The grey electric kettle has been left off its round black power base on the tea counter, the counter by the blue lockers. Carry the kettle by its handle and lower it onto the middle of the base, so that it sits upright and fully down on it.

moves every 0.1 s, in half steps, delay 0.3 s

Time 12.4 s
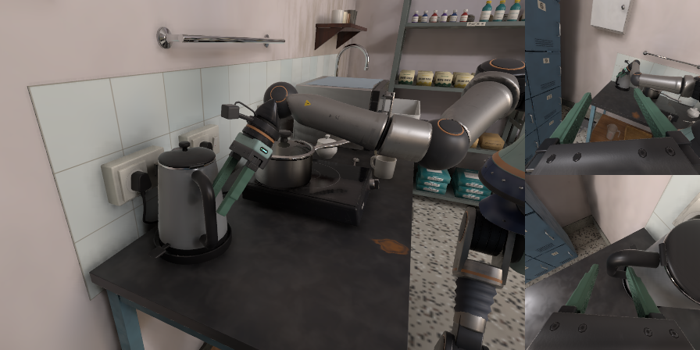C523 R478570374449578465448504585052e575539374 L658523319402506516514469594080e745580334

R533444521e504468488
R522460514e504462488
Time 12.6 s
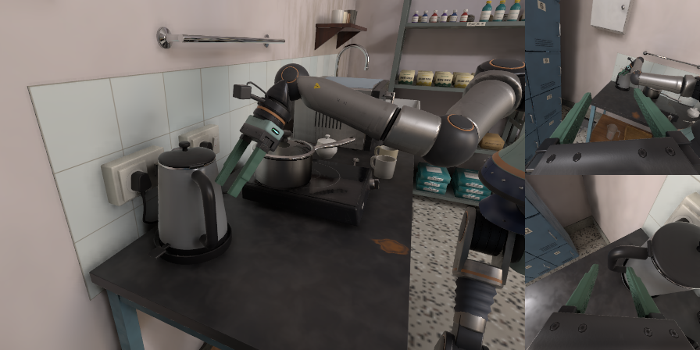C523 R484562377449578465448504585052e576536372 L658523319402506516514469594080e745580334

R511478508e503472492
hold
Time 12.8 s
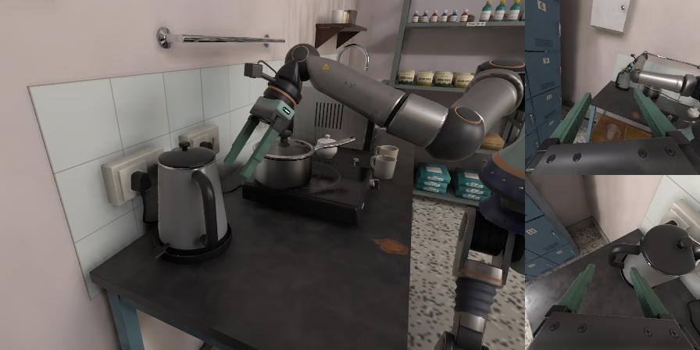C523 R488554381449579465448505585070e577533371 L658523319402506516514469594080e745580334

hold
hold
